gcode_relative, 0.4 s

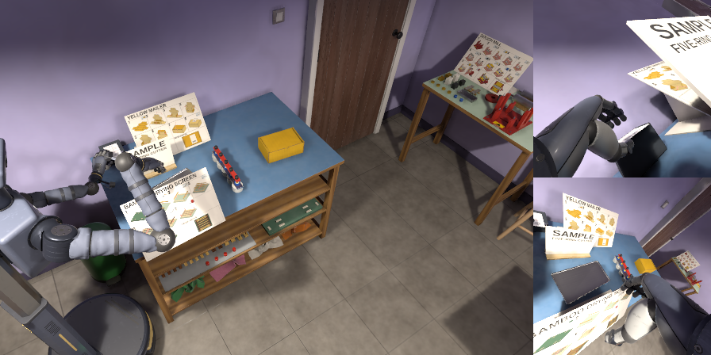R 497 -202 1215, 0 0 -100, 98 18 0, 80, tips 15 -1 125, 21 95 126, 4 94 125, -13 95 122, -28 95 107. L 658 332 916, 80 38 -47, -42 -20 -88, 35, tips 15 -21 124, 21 -72 125, 4 -72 125, -12 -72 122, -28 -75 109. Base. Camera -168 -1181 2397, 57 35 -74, 52 -85 0

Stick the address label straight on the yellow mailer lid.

T1 G91 G1 X0.0 Y0.0 Z0.0 A0.0 B0.0 C0.0 S80.0
T2 G91 G1 X25.1 Y12.1 Z-14.4 A0.0 B0.0 C-0.3 S35.3
